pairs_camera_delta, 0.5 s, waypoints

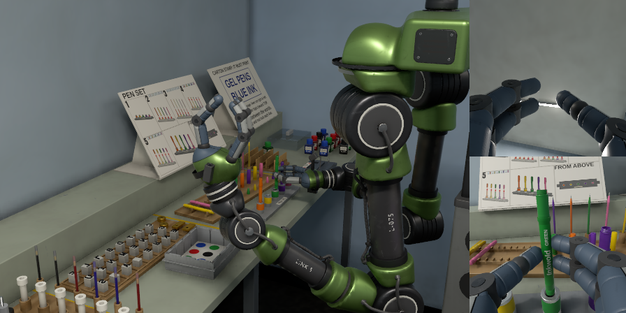R 145 56 1785, -89 -13 43, 45 -29 85, 7, tips 0 -13 146, 12 12 147, -12 11 147. L -14 -88 936, 17 -89 -43, -92 -30 26, 16, tips 0 17 145, 12 -16 146, -12 -16 147. Base. Camera 1545, 0 -95 -30

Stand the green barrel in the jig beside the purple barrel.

R: position x=-4 y=+6 z=+5 rotation rx=+0.0 ry=-0.2 rz=-0.1 grip=-7 thumb thumb_x=+0 thumb_y=+2 thumb_z=+0 index index_x=+0 index_y=-2 index_z=-1 middle middle_x=+0 middle_y=-3 middle_z=-1 | L: position x=+0 y=+0 z=+0 rotation rx=-0.2 ry=+0.1 rz=-0.3 thumb thumb_x=+0 thumb_y=+0 thumb_z=+0 index index_x=+0 index_y=+0 index_z=+0 middle middle_x=+0 middle_y=+0 middle_z=+0 | base forward=+0 left=+0 turn_left=+0.0
